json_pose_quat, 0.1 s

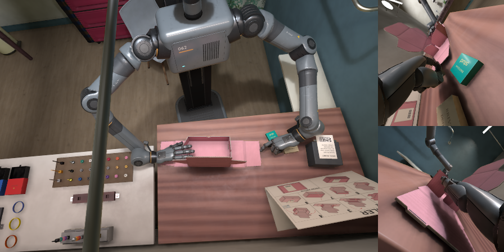R 440 -200 792, 14 58 -80, 5 81 59, 29, tips 58 103 74, 34 144 95, 6 152 102, -22 144 96. L 536 272 812, 31 -22 -92, 7 97 -21, 0, tips 35 -77 94, 29 -108 121, 6 -40 65, -13 -37 59. Base. Camera 692 -101 1858, -35 -1 -94, 22 97 -10
{"right": {"position": [0.440, -0.200, 0.792], "rotation": [0.058, 0.044, 0.949, 0.307], "gripper": 0.029, "thumb": [0.058, 0.103, 0.074], "index": [0.034, 0.144, 0.095], "middle": [0.006, 0.152, 0.102], "ring": [-0.022, 0.144, 0.096]}, "left": {"position": [0.536, 0.272, 0.812], "rotation": [0.159, 0.017, 0.981, -0.111], "gripper": 0.000, "thumb": [0.035, -0.077, 0.094], "index": [0.029, -0.108, 0.121], "middle": [0.006, -0.040, 0.065], "ring": [-0.013, -0.037, 0.059]}, "base": [0.000, 0.000, 0.000]}

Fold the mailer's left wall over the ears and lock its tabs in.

{"right": {"position": [0.437, -0.203, 0.772], "rotation": [0.038, 0.052, 0.959, 0.277], "gripper": 0.028, "index": [0.034, 0.143, 0.096], "middle": [0.006, 0.153, 0.101], "ring": [-0.018, 0.118, 0.118]}, "left": {"position": [0.536, 0.262, 0.808], "rotation": [0.129, 0.012, 0.982, -0.139], "index": [0.030, -0.118, 0.117]}}
